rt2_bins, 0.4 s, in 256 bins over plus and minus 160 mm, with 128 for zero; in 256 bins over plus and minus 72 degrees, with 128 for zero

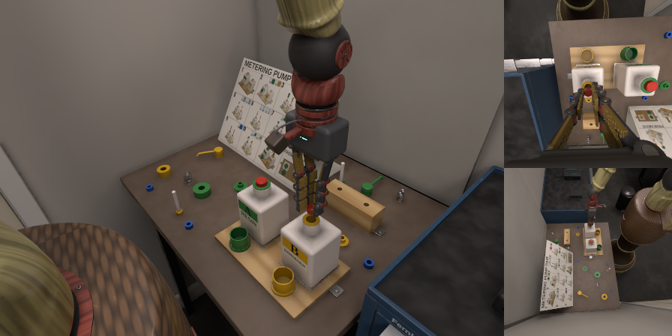R 480 114 196, 0 0 -100, -16 99 0, 16. Base. Camera 193 -232 610, 36 72 -59, 87 -49 -8

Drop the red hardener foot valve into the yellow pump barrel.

0 128 128 116 128 128 128 231 128 128 128
